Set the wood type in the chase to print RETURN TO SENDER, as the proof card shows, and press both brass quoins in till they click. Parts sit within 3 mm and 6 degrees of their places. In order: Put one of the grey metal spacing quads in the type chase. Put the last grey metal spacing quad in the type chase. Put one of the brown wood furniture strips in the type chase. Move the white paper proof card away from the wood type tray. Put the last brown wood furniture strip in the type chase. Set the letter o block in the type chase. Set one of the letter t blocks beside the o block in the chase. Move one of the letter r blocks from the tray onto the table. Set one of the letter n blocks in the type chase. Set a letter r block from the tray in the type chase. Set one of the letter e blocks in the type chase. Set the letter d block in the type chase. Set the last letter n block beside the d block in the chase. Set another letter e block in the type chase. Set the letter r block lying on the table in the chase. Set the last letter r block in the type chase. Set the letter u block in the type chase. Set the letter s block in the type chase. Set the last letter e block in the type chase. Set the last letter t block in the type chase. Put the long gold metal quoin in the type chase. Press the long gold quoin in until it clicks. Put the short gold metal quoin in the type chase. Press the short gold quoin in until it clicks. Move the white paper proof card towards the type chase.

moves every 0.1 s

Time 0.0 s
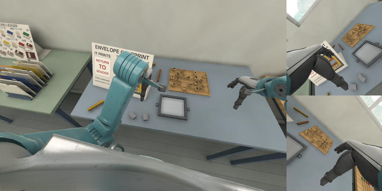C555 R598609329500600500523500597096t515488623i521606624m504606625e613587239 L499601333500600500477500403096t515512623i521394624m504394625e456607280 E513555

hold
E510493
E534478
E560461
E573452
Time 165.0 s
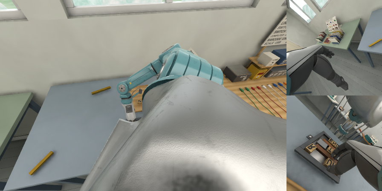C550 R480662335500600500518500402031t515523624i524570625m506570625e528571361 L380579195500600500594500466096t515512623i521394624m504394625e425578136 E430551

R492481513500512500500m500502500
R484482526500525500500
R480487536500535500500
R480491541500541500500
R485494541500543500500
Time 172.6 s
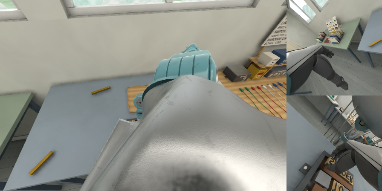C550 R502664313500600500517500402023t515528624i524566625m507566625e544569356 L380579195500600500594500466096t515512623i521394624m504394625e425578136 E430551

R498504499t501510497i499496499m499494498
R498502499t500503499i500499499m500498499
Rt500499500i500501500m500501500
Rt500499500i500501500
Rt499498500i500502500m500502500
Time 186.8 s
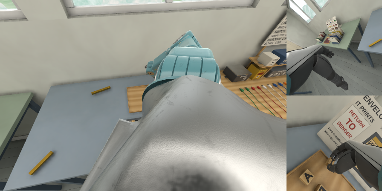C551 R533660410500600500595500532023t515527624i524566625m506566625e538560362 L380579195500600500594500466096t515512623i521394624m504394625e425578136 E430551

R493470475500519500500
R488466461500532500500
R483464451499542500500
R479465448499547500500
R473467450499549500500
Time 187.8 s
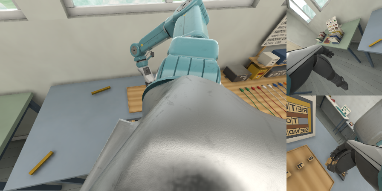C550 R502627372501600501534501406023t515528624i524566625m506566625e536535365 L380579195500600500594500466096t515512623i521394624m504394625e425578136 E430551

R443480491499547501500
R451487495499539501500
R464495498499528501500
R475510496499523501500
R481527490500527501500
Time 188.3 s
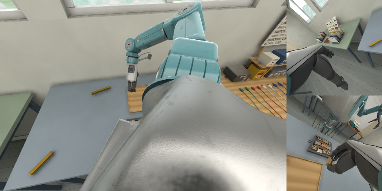C550 R483625369501600500480500402023t515528624i524566625m506566625e536539365 L380579195500600500594500466096t515512623i521394624m504394625e425578136 E430551

R482536483500535501500
R481536478500542501500
R482532476500547501500
R484529476501549500500
R489524479501544500500
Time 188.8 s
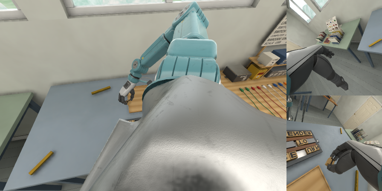C550 R473643357501600500414501450023t515528624i524566625m506566625e536540365 L380579195500600500594500466096t515512623i521394624m504394625e425578136 E430551

R493518483500536501500
R496515486500531501500
R497514486500531501500
R501516484500537500500
R505518482501544500500e513534493
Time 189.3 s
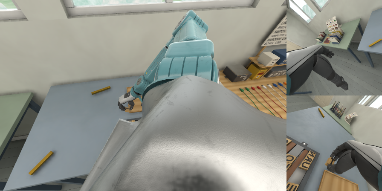C551 R472652349500600499401500512023t515527624i524566625m506566625e538545364 L380579195500600500594500466096t515512623i521394624m504394625e425578136 E430551

R511518481501547500500e519542488
R518516482500548500500e521547482
R520510483501548500500e519546479
R524504484501548500500e518544475
R525500485501546500500
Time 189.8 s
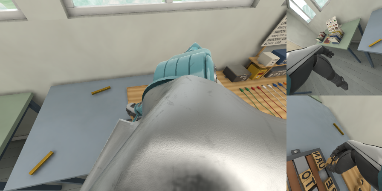C550 R482657340500600500445500584023t515527624i524566625m506566625e547568355 L380579195500600500594500466096t515512623i521394624m504394625e425578136 E430551

R525500487501541500500t500513497m500494498
R519500491501530500500
R512500495501519500500
R505500498500509500500
hold
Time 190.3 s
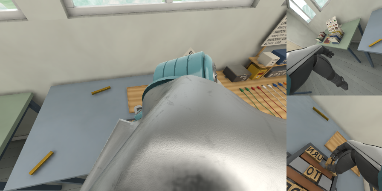C550 R490657336500600500482500598023t515527624i524565625m506566625e552580346 L380579195500600500594500466096t515512623i521394624m504394625e425578136 E430551

hold
hold
R500502500
R500508500
R500514501
R500516501
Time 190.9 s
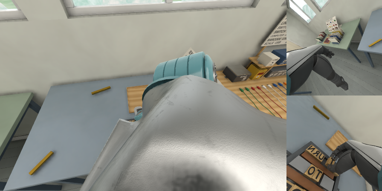C550 R490661337500600500482500598023t515527624i524565625m506566625e552581344 L380579195500600500594500466096t515512623i521394624m504394625e425578136 E430551

R500515500
R501509500
R502504501t501510498i500495499m500496499
R503502501t500503500i500498500m500498500
Rt500499500i500501500m500501500
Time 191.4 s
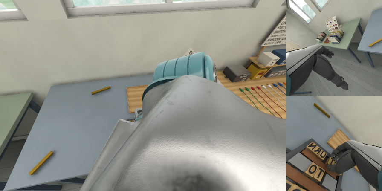C550 R490665337500600500482500598024t515527624i524566625m506566626e553583343 L380579195500600500594500466096t515512623i521394624m504394625e425578136 E430551

Rt500499500i500501500
Rt500498500i500502500m500502500
Rt500497500i500502500m500502500
Rt499496500i500503500m500503500
hold
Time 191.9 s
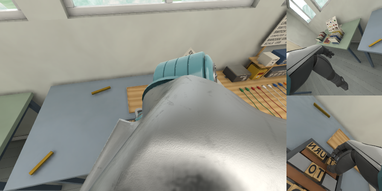C550 R490665337500600500482500598029t515525624i524569625m506569626e553583343 L380579195500600500594500466096t515512623i521394624m504394625e425578136 E430551

Rt499496500i500501500
R500498500
R500495500
R499490500t500499500
R499484500t500501500
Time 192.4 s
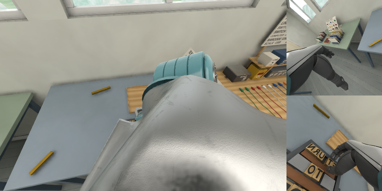C550 R490663337500600500482500598034t514521624i524570625m506571626e553582343 L380579195500600500594500466096t515512623i521394624m504394625e425578136 E430551

R494480510500499500500e495485515
R486479527500497500500t501501500e489476524
R477482543500495500500i500501500e484470528
R472485554500493500500
R469488559500493500500
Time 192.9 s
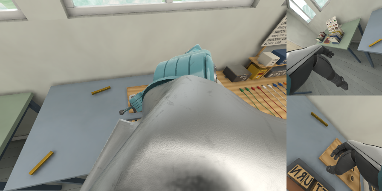C551 R482653353500600500475500597034t515522624i524571626m506571626e547570355 L380579195500600500594500466096t515512623i521394624m504394625e425578136 E430551

R469490560500493500500
R469492561500493500500
R469494561500492500500
R469496561500492501500
R469498561501493501500
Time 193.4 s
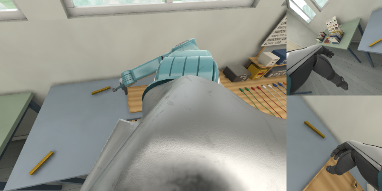C550 R464649388500600499461501592034t515522624i524571626m506571626e539565360 L380579195500600500594500466096t515512623i521394624m504394625e425578136 E430551

R470501559501493500500
R471504556501493500500
R476506546501494500500
R483509530501496500500
R491508515
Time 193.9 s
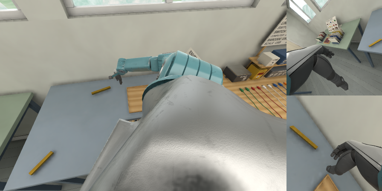C551 R451651412500600500453500588034t515522624i524571626m506571626e524576358 L380579195500600500594500466096t515512623i521394624m504394625e425578136 E430551

R497505505500499500500
hold
R500502499
hold
hold
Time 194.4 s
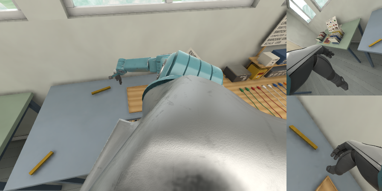C550 R451652412500600500452500588034t515522624i524571626m506571626e522577358 L380579195500600500594500466096t515512623i521394624m504394625e425578136 E430551

hold
B503502500
B513507499
B527515499
B538522498
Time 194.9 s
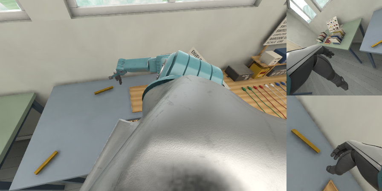C551 R450652412500600500452500588034t515522624i524571626m506571626e524577358 L380579195500600500594500466096t515512623i521394624m504394625e426578136 E430551

B545526498
B548527498
B545525498
B538521498
B526515498
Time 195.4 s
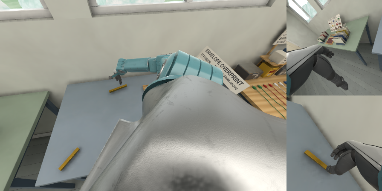C550 R452652412501600500452501588034t515522624i524571626m506571626e525577358 L380580195500600500594500466096t515512623i521394624m504394625e428578137 E430551

B512507499
hold
hold
hold
hold
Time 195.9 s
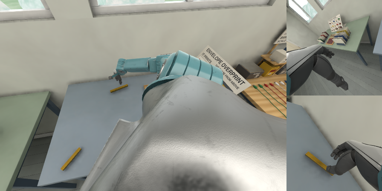C551 R451652412500600500452500588034t515522624i524571626m506571626e522577358 L380579195500600500594500466096t515512623i521394624m504394625e424578136 E430551

hold
hold
hold
hold
hold
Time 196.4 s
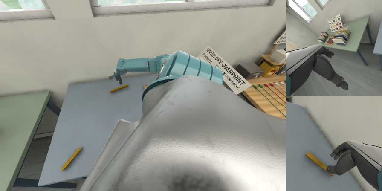C551 R451652412500600500452500588034t515522624i524571626m506571626e522577358 L380579195500600500594500466096t515512623i521394624m504394625e425578136 E430551

R500506499t500504500i500496500m500496500
R500513499t500503500i500498500m500498500
R500515499t500507499i499496499m500496499
R499513499t500503500i500498500m500498500
R499508499t500503499i500497499m500497499
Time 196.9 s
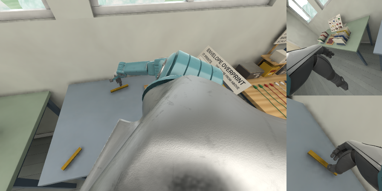C551 R451658412500600500452501588024t515528624i523567625m506567625e520580356 L380579195500600500594500466096t515512623i521394624m504394625e425578136 E430551

R500503500t500499500i500499500m500499500
Rt500502500m500498500
Rt500506499i500498500m500497499
Rt500499500i500501500m501500500
R498506499t500497501i500501501m500502501
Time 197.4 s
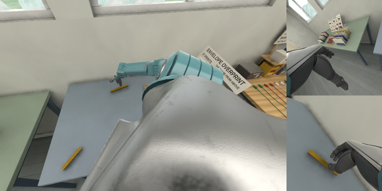C550 R451659412500600500452500588018t516531623i524565625m506564625e520581356 L380579195500600500594500466096t515512623i521394624m504394625e425578136 E430551

R495517497m500503501
R494523497501499500500
R496521498i500499500
R498514499
hold
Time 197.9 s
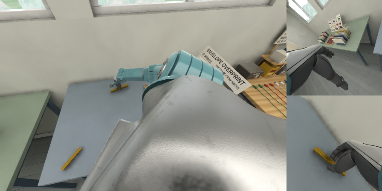C550 R449668411500600500451500587025t515527625i524566626m506567626e514586353 L380579195500600500594500466096t515512623i521394624m504394625e425578136 E430551

R500502500
hold
Rt500506500i500494500m500494500
hold
Rt500506500i500493500m500494500
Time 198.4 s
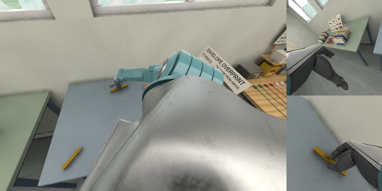C550 R449668411500600501451500587016t515531625i524562626m506562626e514586352 L380579195500600500594500466096t515512623i521394624m504394625e425578136 E430551

Rt500505500i500493500m500494500
Rt500500499i500498499m500494499
Rt500508497i499495498m500497498
Rt501517494i498492496m500495496
Rt502524491i498490496m499492495
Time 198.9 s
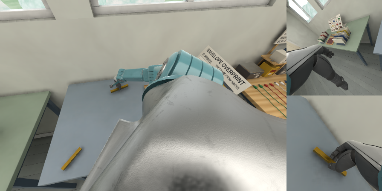C551 R449668411500600500451500587011t515533624i524558625m507559625e514586352 L380579195500600500594500466096t515512623i521394624m504394625e425578136 E430551

Rt502522492
R500499500
hold
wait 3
R501499501
hold
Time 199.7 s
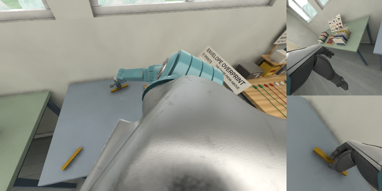C551 R449668411500600501451500587010t515533624i524559625m506559625e514586352 L380579195500600500594500466096t515512623i521394624m504394625e425578136 E430551

hold
R500499500
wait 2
R500494500
R500487500
R500478500
R501473497
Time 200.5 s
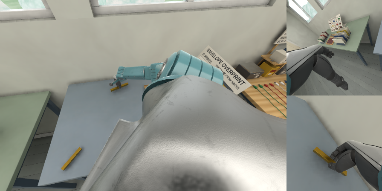C551 R449663411500600501451500587010t515533624i524559625m506559625e517584354 L380579195500600500594500466096t515512623i521394624m504394625e425578136 E430551

R508475482500502500500
R516481463500504500500
R523487448500505500500
R528491441499505500500t504520493i498489496e536479503
R533494440499506500500e532477503
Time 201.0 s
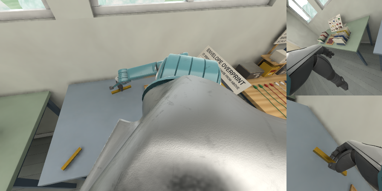C550 R458654391500600501457499590010t515533624i524559625m506559625e535575357 L380579195500600500594500466096t515512623i521394624m504394625e425578136 E430551

R537496442499507500500e527478501
R543498446499507500500e524477501
R548499450499506500500e521475501
R553500456499506499500e515472503
R557501463499507499500e509469505
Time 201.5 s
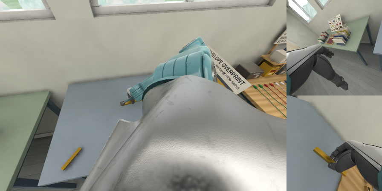C550 R481652364500600500468499595010t515533624i523559625m506559625e547562358 L380579195500600500594500466096t515512623i521394624m504394625e425578136 E430551

R561503469500507500500e498468509
R563505473500506500500e487471512
R562507478499506499500e485481509
R558508483499506499500e494492503
R543509489e502501498
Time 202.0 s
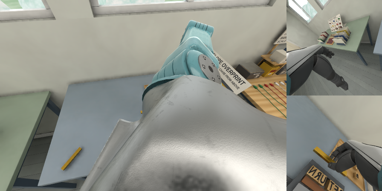C551 R513655351499600500478500598010t515533624i523559625m506559625e544550362 L380579195500600500594500466096t515512623i521394624m504394625e425578136 E430551

R527509493500503500500e505505497
R512505497
R504502499
R500500500500500499500
hold
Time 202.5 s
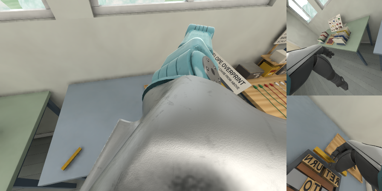C551 R520658349500600500481500598010t515533624i523559625m506559625e546552361 L380579195500600500594500466096t515512623i521394624m504394625e425578136 E430551

hold
R499504499
R499509499
R500511499
R501510499
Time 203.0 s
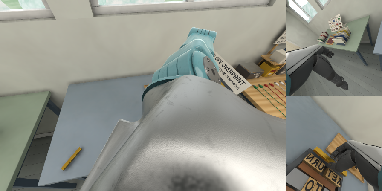C551 R520661348500600500481500598010t515533624i523559625m506559625e548555359 L380579195500600500594500466096t515512623i521394624m504394625e425578136 E430551

R501506495t502520493
R501502491
R502499490
R502499490
R501500493
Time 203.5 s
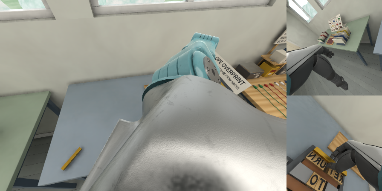C551 R521662345500600500481500598010t515533624i523559625m506559625e551558357 L380579195500600500594500466096t515512623i521394624m504394625e425578136 E430551

R501500496
R501501499
R500502500
R500504500
R500505500
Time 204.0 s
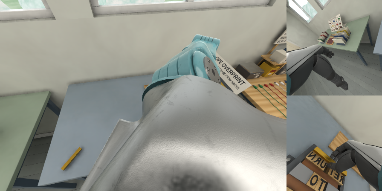C551 R521663344500600500481500598010t515534624i523559625m506559625e552559356 L380579195500600500594500466096t515512623i521394624m504394625e425578136 E430551

R500506500
R500506500t502515495i499492497m500494497
Rt501505499i500497499m500498499
R500501500t500499500i500501500m500501500
Rt500499500m500501500
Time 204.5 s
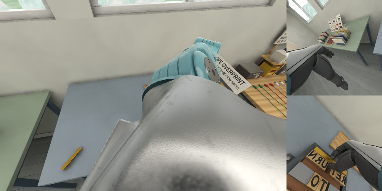C551 R521666344500600500481500598013t515532624i524560626m506561625e553561354 L380579195500600500594500466096t515512623i521394624m504394625e425578136 E430551

Rt500498500i499501500m500501500
Rt500498500i500502500m500502500
Rt500496500i500505500m500504500
Ri500506499m500505499
Ri500504500m500503500
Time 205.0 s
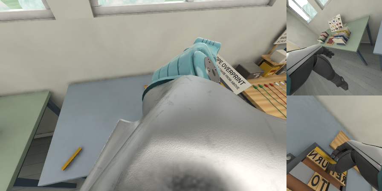C550 R521665344500600500481500598022t515528624i524565626m506565625e553561355 L380579195500600500594500466096t515512623i521394624m504394625e425578136 E430551

Ri500501500
hold
hold
R500493500
R500488502
R498491510
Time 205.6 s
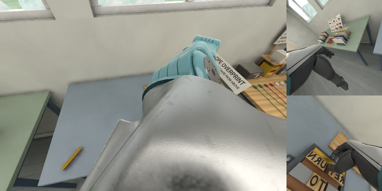C550 R521663344500600500481500598024t515528624i524566626m506566625e552559356 L380579195500600500594500466096t515512623i521394624m504394625e425578136 E430551

R497497517
R498502514
R499506505
R500508500
R500508500
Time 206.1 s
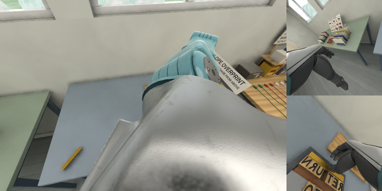C550 R520663349500600500481500598023t515528624i524566626m506566625e550557358 L380579195500600500594500466096t515512623i521394624m504394625e425578137 E430551

R501512500
R501514501t501498501
R501514502t502497502
Rt502496502
Rt503495503
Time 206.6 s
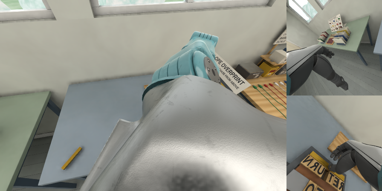C550 R520664349500600499481501598021t513530623i524566626m506566625e550557359 L380580195500600500594500466096t515512623i521394624m504394625e425578137 E430551

Rt503494503
Rt504494503
R501509501t504493503
R501499500501500500500t505493503
R500491499500500500500t505492502
